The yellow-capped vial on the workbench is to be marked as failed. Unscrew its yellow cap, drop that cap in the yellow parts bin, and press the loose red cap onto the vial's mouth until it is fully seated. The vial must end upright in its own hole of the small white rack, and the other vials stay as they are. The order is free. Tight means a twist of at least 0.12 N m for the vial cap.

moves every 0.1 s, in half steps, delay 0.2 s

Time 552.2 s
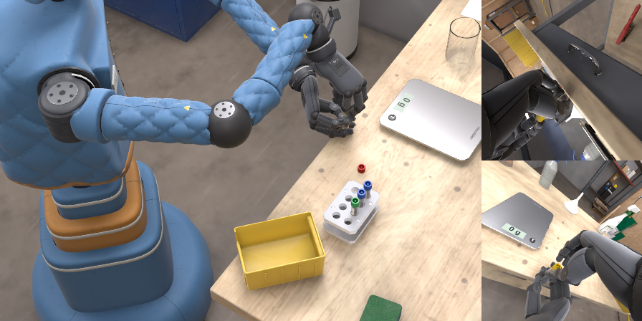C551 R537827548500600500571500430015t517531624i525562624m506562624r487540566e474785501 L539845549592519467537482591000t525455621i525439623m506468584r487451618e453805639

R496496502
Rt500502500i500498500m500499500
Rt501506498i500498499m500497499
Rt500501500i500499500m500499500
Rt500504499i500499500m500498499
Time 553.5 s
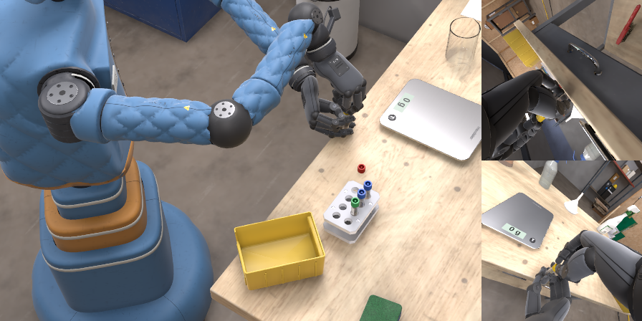C551 R537827548500600500571500430003t517537623i524558624m506556624r487540566e474785501 L539845549592519467537482591000t525455621i525439623m506468584r487451618e453805639

R496500502
R496502502m500502501e502496504
R496506502
R498508501
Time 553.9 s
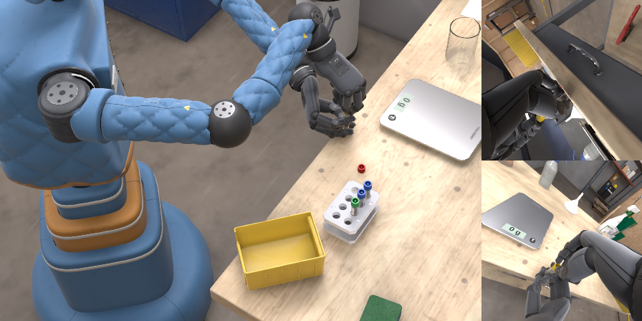C551 R537827548500600500571500430005t517536623i524558624m506557624r487540567e474784501 L539845549592519467537482591000t525455621i525439623m506468584r487451618e454806639

R496508500
R496510500
Rm500504503
Ri500501500
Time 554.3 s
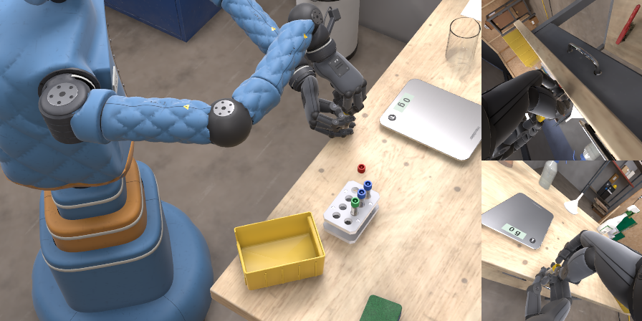C551 R537827548501600500571499430005t517536623i524558624m506556623r487540567e474784501 L539845549592519467537482591000t525455621i525439623m506468584r487451618e454806639

Rt501504499i500499500m500502501r500500499
Rt501508498i500497499m500499500r500500497
R495508503t501508498i500496499
R496500505t501503499i500499500m500501501r500500499
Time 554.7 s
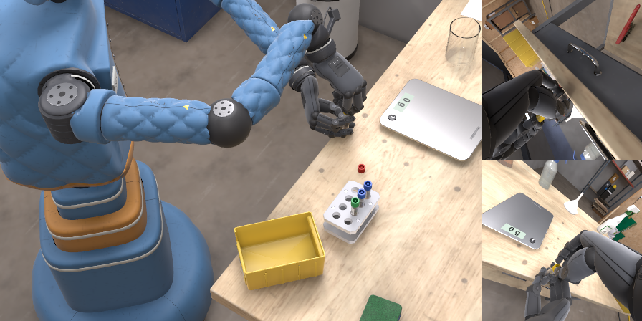C551 R537828548501600500571499430003t517537623i524558624m506555622r487540566e474784501 L539845549592519467537482591000t525455621i525439623m506468584r487451618e454806639

R497494504t500495501i500504501m500505502r500500501
R496492502t500490502i501506501m500507502r500500502
Rm500507502r500500502
Ri500503500m500506502
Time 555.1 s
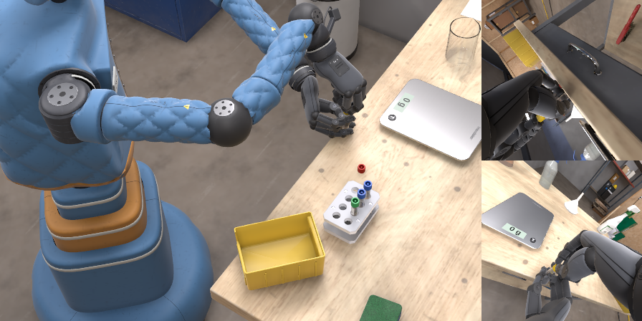C551 R537827549500600500571500430000t517540622i524557624m506556623r487540565e474784501 L539845549592519467537482591000t525455621i525439623m506468584r487451618e454806639

Rm500502501
hold
hold
R498500501
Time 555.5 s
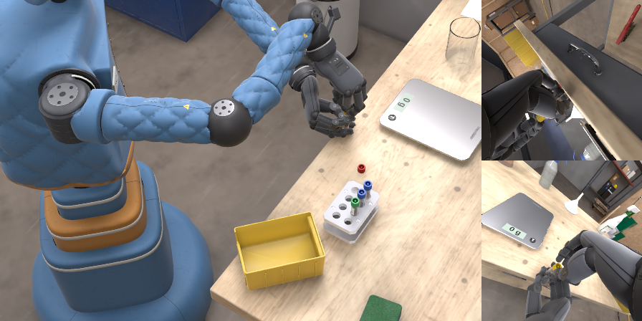C551 R537827549500600500571500430014t517532624i525562624m506563625r487540566e474784501 L539845548592519467537482591000t525455621i525439623m506468584r487451618e454806639

R498504501
R496504502
R496502502
hold
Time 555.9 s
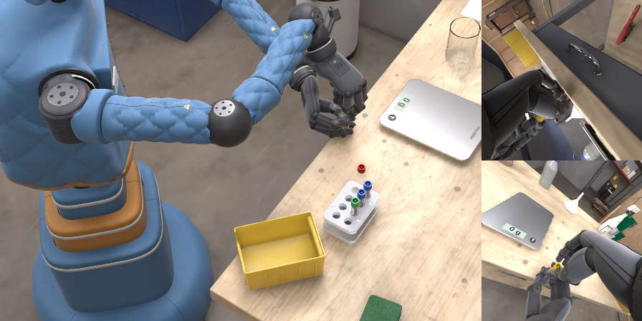C551 R537828548500600500571500430014t517532624i525562624m506563625r487540566e474784501 L539845549592519467537482591000t525455621i525439623m506468584r487451618e454806639

hold
hold
Rt500506500i500496500m500494500
hold
Rt500506500i500497500m500494499
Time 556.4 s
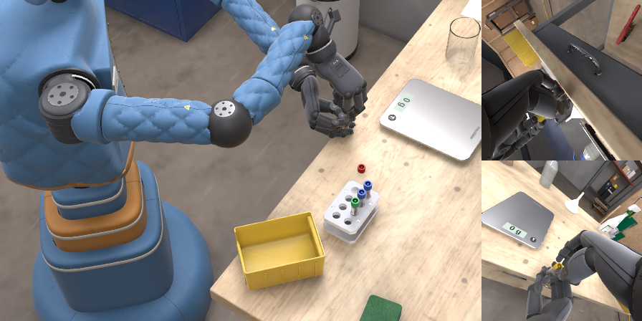C551 R537828549500600500571500430014t517532624i525562624m506562625r487540566e474784501 L539845549592519467537482591000t525455621i525439623m506468584r487451618e454806639

Rt500503499m500498499
Rt501507497i500497499m500497498r500500498
Rr500500497
Rt501508498i500495499m500495498r500500497
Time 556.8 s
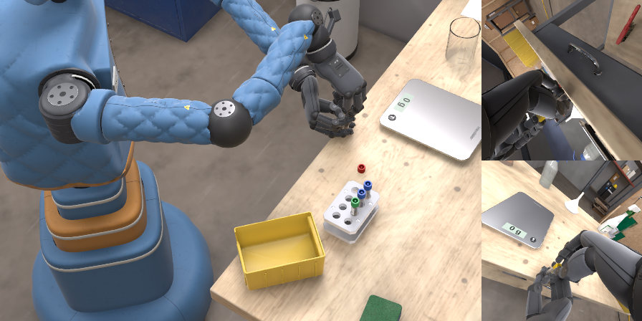C551 R537828549500600500571500430008t517535624i525560625m506559625r487540566e474784501 L539845549592519467537482591000t525455621i525439623m506468584r487451618e454806639

Rr500500497
hold
Rr500501498
hold
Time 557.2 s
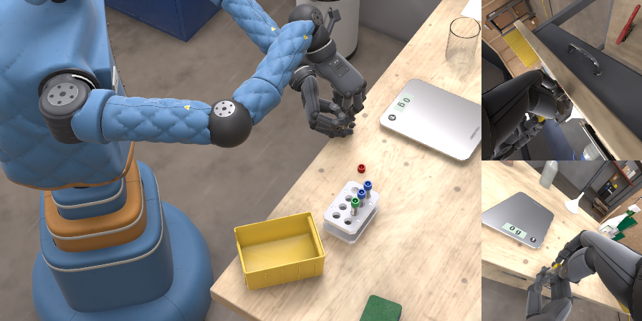C551 R537828549500600500571500430006t517536624i525559625m506558625r487540562e474784501 L539845549592519467537482591000t525455621i525439623m506468584r487451618e454806639

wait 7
R496506502t500507498
R496512500
R496516500
R496522500r500500501
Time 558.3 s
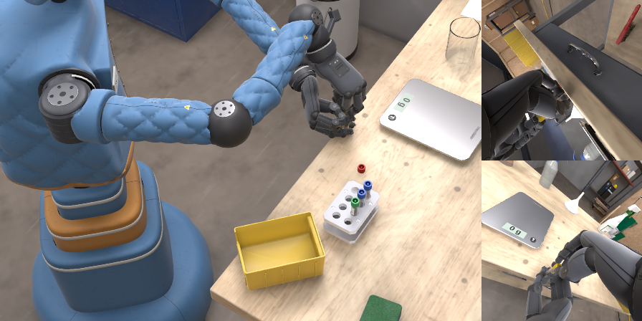C551 R537828549501600500571500430006t517536624i525559625m506558625r487541561e474784501 L539845549592519467537482591000t525455621i525439623m506468584r487451618e454806639

R496526500t501508498m500497499
R493528499t501510497i500496498
hold
Rt502512496i500494498m500496499r500500499
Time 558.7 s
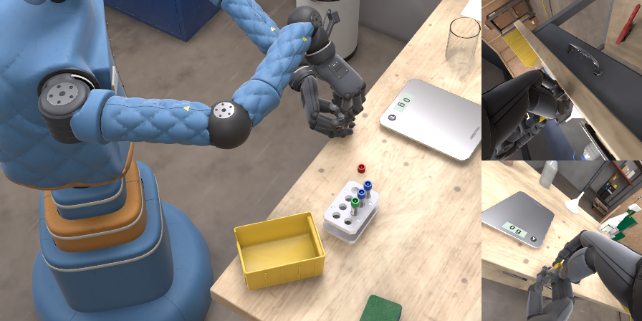C551 R537830548501600500571499429008t516534624i525559625m506558625r487541562e474786501 L539845549592519467537482591000t525455621i525439623m506468584r487451618e454806639

Rt502513496m500495498
hold
Rt502515496i499492498m500494498r500500498
hold
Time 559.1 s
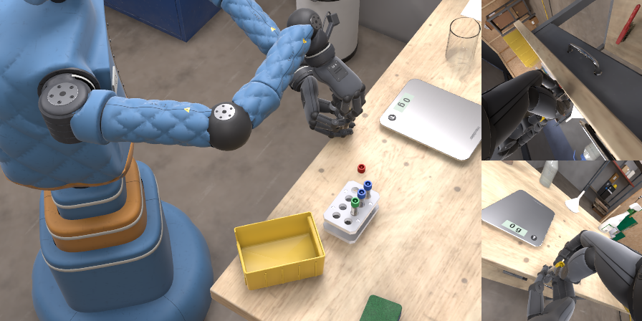C551 R537831548501600500571499429008t517535624i525560625m506558625r487541561e474786500 L539845549592518467537481591000t525455621i525439623m506468584r487451618e454806639

R496512500t502517495i499491497m500493498r500501498
R498506501t502515495i499492497m500494498r500501498
R499500503t502512496i499493498m500495499r500501498
R499498503t502511497i500494498m500496499
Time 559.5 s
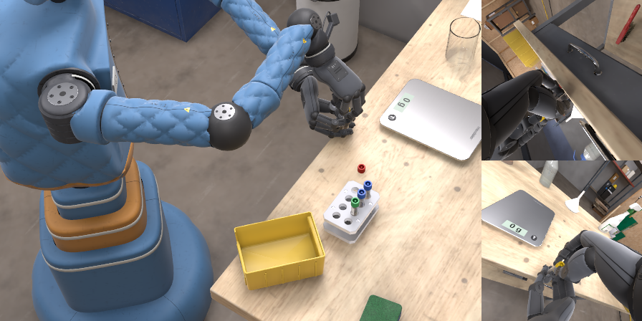C551 R537831548501600500571499430007t517535624i525560625m506558625r487542559e474786500 L539845549592518467537481591000t525455621i525439623m506468584r487451618e454806639

Rt501509497i500495498m500496499
R496494502t501508498
R496492502i500495499m500497499
R496488502t501507498r500499501
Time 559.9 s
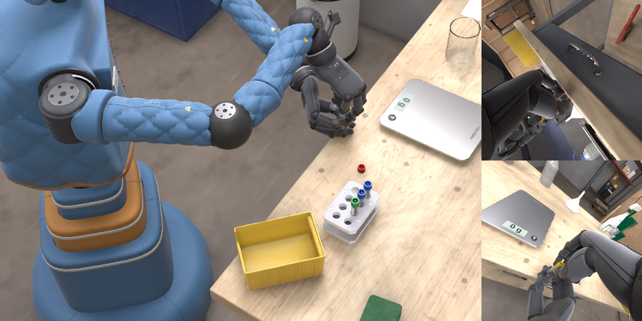C551 R537830549500600500571500430008t517535624i525560625m506559625r486543557e474786501 L539845549592519467537482591000t525455621i525439623m506468584r487451618e454806639

R496486502r500499502
R498486501
R498484501i500495498r500500502
Rm500497499
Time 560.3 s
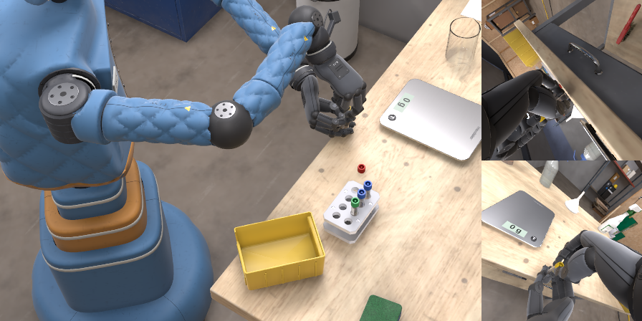C551 R537829549500600500571500430009t517535624i525560625m506559626r487542558e474785501 L539844549592518467537482591000t525455621i525439623m506468584r487451618e454805640

hold
hold
hold
Rt502506499
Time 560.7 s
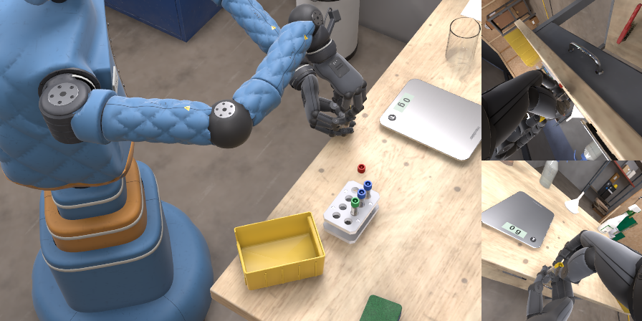C551 R537828548500600500571500430009t517534624i525561625m506559626r487542560e474785501 L539844548592518467537482591000t525455621i525439623m506468584r487451618e454805640

Rr500499501
hold
hold
R496496502t500503499i500498499m500498499
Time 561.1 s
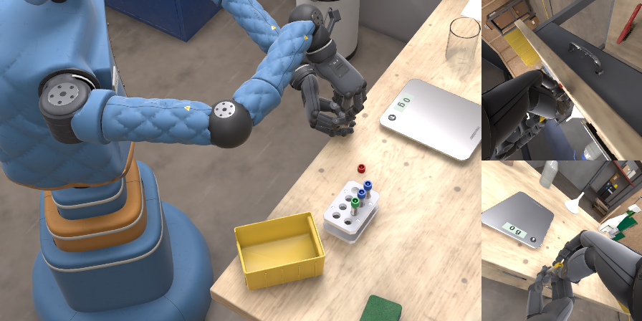C551 R537828548500600500571500430009t517534624i525560625m506559626r487541561e474785501 L540844548592519467537482591000t525455621i525439623m506468584r487451618e454805640

R496500502t500500499i500501500m500501500r500501499
R496502502t500499500
Rt500498500i500501500m500502500
R496500502t500498500i500502500m500502500
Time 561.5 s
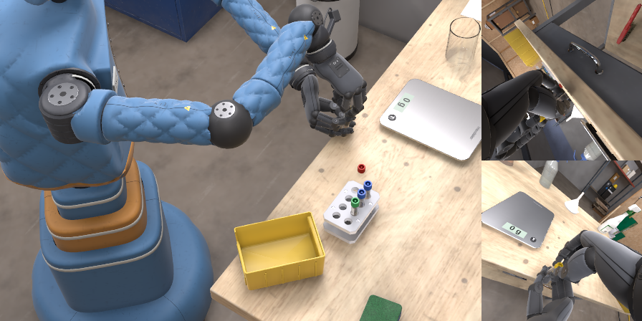C551 R537829549500600500571500430012t517533624i525562625m506560626r487541560e474785501 L539844549592519467537482591000t525455621i525439623m506468584r487451618e454805640

Rt500497500i500503500m500503500
Rt500493500i501507500m500507499r500499503
R498496501t500495500i500504500m500505499r500499504
R497494499i500501500r500499505
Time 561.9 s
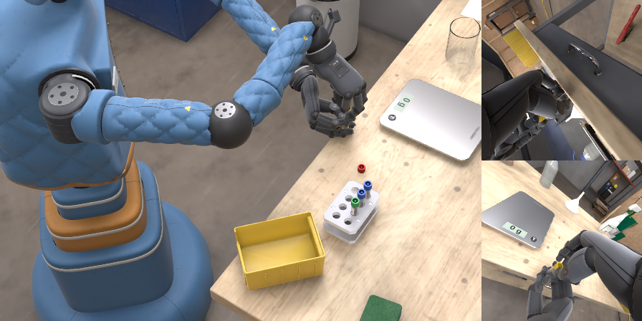C551 R537829549500600500571500430016t517531624i525564625m506563626r487542560e474785501 L539845549592519467537482591000t525455621i525439623m506468584r487451618e454806639

R496492500t500500499m500500499
Rr500500502
Rr500500501
R498496501
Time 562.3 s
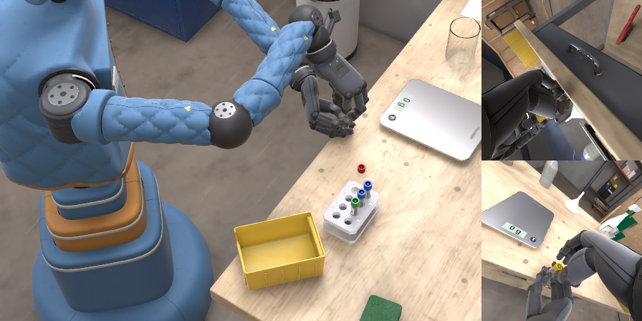C551 R537828548500600500571500430024t517527624i525567625m506567625r487540566e474785501 L539845549592519467537482591000t525455621i525439623m506468584r487451618e454806639

hold
Rt500502500i500496499m500498500
R496496502t500504500i499493499m500496500
Rm500496500
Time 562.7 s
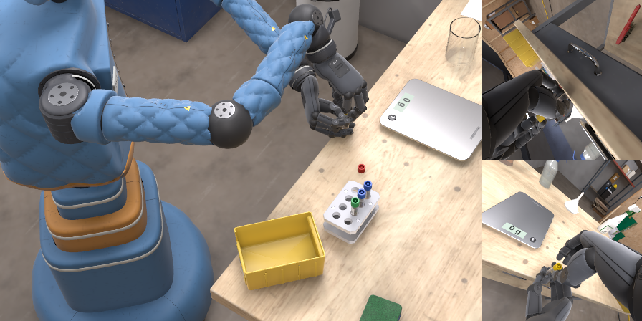C551 R537828548500600500571500430024t517527623i525567625m506567624r487540566e474785501 L539845549592519467537482591000t525455621i525439623m506468584r487451618e454806639

Rt500504500i500496500m500495500
R496496502t500504500i500496500m500496500
Ri500498500m500495500
Rt500504500i500501500m500495500
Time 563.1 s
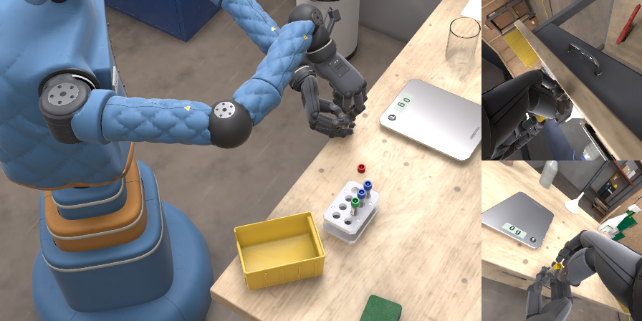C551 R537828548500600500571500430014t517531623i525561624m506562624r487540566e474785501 L539845548592519467537482591000t525455621i525439623m506468584r487451618e454806639

Rt500504500i500502500m500495500
Rt500504500m500501500
Rt500501500i500499500m500499499
Rt500504498i500496499m500496498r500500499
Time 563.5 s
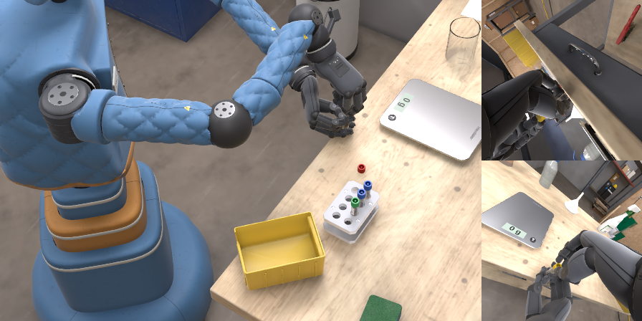C551 R537828548500600500571500430007t517535624i525561625m506557625r487540566e474785501 L539845549592519467537482591000t525455621i525439623m506468584r487451618e454806640

Rt500504498r500500497
Rt500505498i500497499m500495498
Rm500496499r500500497
Rr500500497
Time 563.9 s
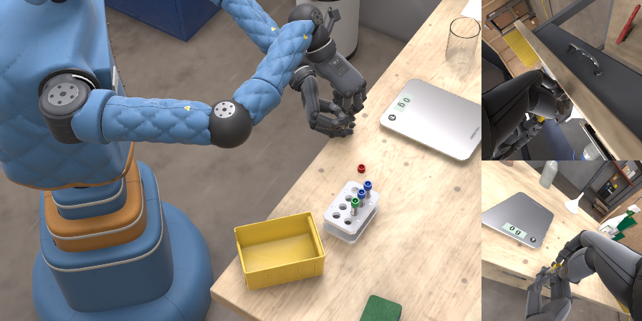C551 R537828548500600500571500430005t517537623i525559624m506557625r487540565e474785501 L539845549592519467537482591000t525455621i525439623m506468584r487451618e454806640

Rt500505499i500497500m500495498
R496500502t501506498i500497499r500500497
R496502502t501506498i500497499m500494497r500501498
R496504502t501505498i500497499
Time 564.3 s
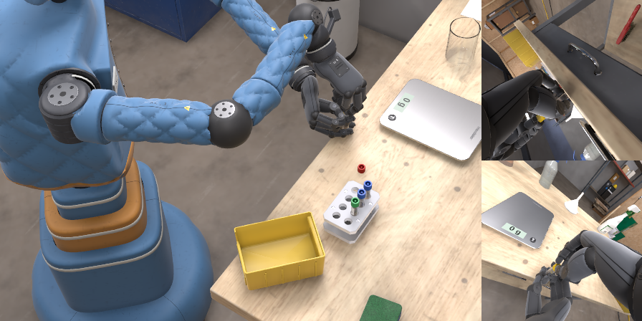C551 R537828548500600500571500430001t517539622i524557624m506557625r487541561e474785501 L539845549592519467537482591000t525455621i525439623m506468584r487451618e454806640

R496506502t501506498m500494497
R496508502t501507498i500497499
R496510502t501508497i500496499m500493497r500501499
R496512500t501509497
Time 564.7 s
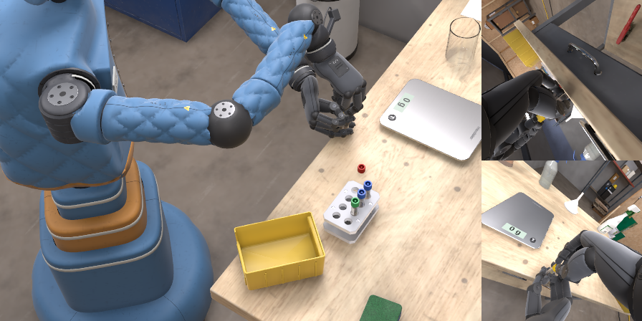C551 R537828548501600500571500430000t517541621i524556624m506556624r487541559e474785501 L539845549592519467537482591000t525455621i525439623m506468584r487451618e454806639

R496516500t501510496i500495498m500492496r500501499
R496518500
R496520500t501511496r500500499
hold
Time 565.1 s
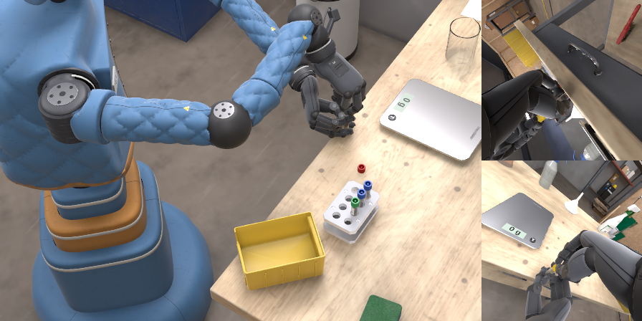C551 R537828548501600500571499430000t517541622i524556624m506556625r487542558e474785501 L539845549592519467537482591000t525455621i525439623m506468584r487451618e454806639

hold
R496524500
R496528500
R496532500
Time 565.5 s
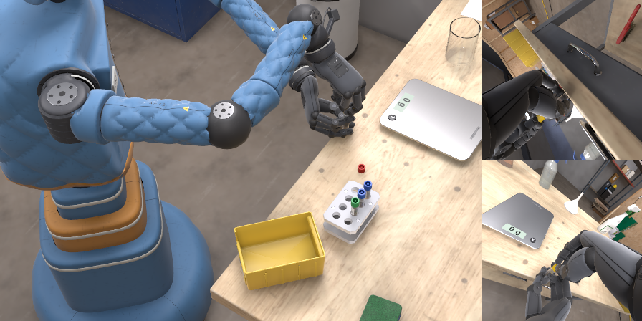C551 R537828548501600500571499429000t517541621i524556623m506556624r486542557e474785501 L539845549592518467537482591000t525455621i525439623m506468584r487451618e454806639

R495536498e501510502
R495540498
R495542498
hold
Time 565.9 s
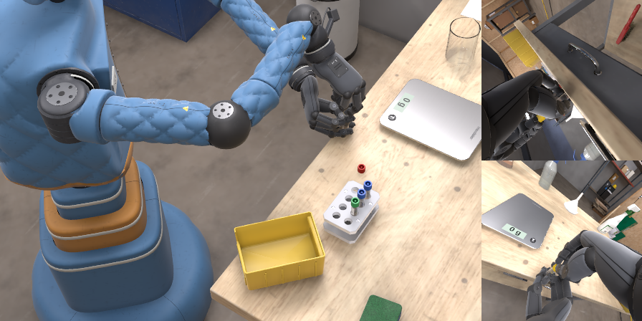C551 R537828548502600501571499429000t517542621i524556623m506556624r486542557e474784500 L539845549592518467536482591000t525455621i525439623m506468584r487451618e454806639

hold
R495544498
hold
hold
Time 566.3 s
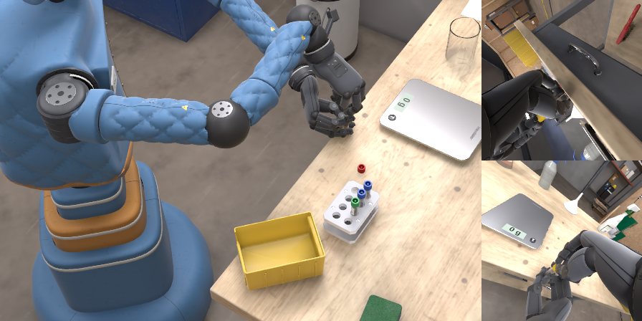C551 R537828548502600501571499429000t517542621i524556623m506556624r486542557e474784500 L539845549592518467536482591000t525455621i525439623m506468584r487451618e454806639

Rt502517493i499492497m500489495r500500499
Rt503518492i499491497m500488494
hold
hold
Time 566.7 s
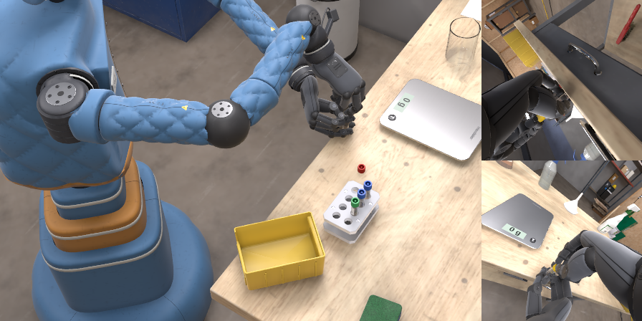C551 R537828548502600501571499429000t517542621i524556623m506556624r486542557e474785500 L539845549592518467536482591000t525455621i525439623m506468584r487451618e454806639

hold
R492542498 L500496500502500504500
R491542496 L504496498503500505500
R490544494 L506496499503498505500
